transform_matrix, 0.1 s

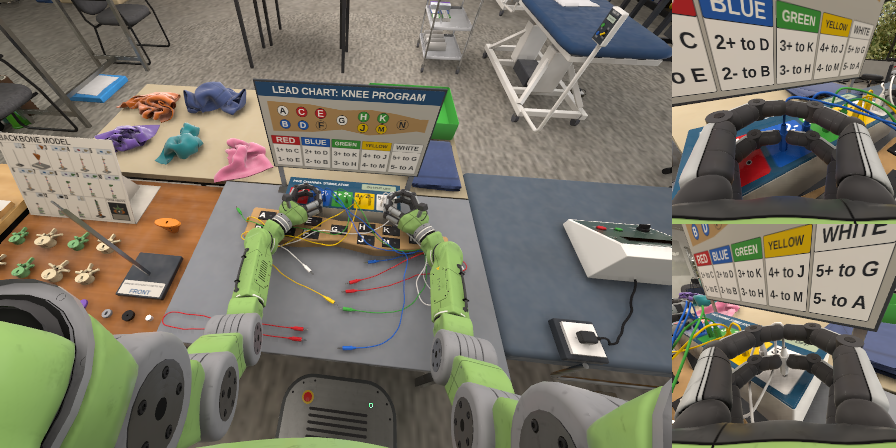R 698 -109 878, 82 57 0, 57 -82 1, 0, tips 18 -6 130, 18 5 131, -18 10 129, -18 -10 129. L 698 143 874, 87 -50 0, -50 -87 0, 0, tips 18 6 131, 18 -4 131, -18 -10 130, -18 10 130. Base. Camera 105 9 1541, 57 6 -82, 11 -99 0
right matrix: -0.004 0.568 0.823 0.698 0.005 -0.823 0.568 -0.109 1.000 0.006 0.001 0.878; gripper: 0.000; thumb: 0.018 -0.006 0.130; index: 0.018 0.005 0.131; middle: -0.018 0.010 0.129; ring: -0.018 -0.010 0.129
left matrix: -0.002 -0.501 0.866 0.698 0.002 -0.866 -0.501 0.143 1.000 0.000 0.003 0.874; gripper: 0.000; thumb: 0.018 0.006 0.131; index: 0.018 -0.004 0.131; middle: -0.018 -0.010 0.130; ring: -0.018 0.010 0.130
base: 0.000 0.000 0.000

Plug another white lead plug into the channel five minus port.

right matrix: 0.002 0.568 0.823 0.695 0.005 -0.823 0.568 -0.109 1.000 0.003 -0.005 0.866; thumb: 0.018 0.011 0.116; index: 0.018 -0.022 0.107; middle: -0.018 -0.016 0.110; ring: -0.018 0.015 0.110
left matrix: -0.001 -0.501 0.866 0.699 0.001 -0.866 -0.501 0.142 1.000 0.000 0.001 0.874; thumb: 0.018 -0.012 0.116; index: 0.018 0.024 0.107; middle: -0.018 0.017 0.109; ring: -0.018 -0.017 0.109
